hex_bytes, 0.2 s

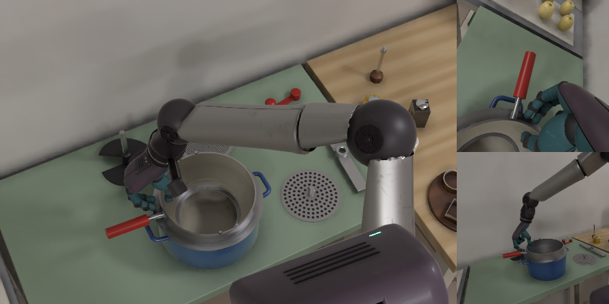R -116 1241 719, 28 96 6, -95 29 -12, 18, tips 15 31 124, 24 63 125, 6 63 125, -10 41 63, -22 40 57. Camera 1364, 1 83 56, 100 -1 0

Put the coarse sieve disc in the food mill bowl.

7EB78872D7F480780DCAA80080080080080080080080080080180280E7F780080C
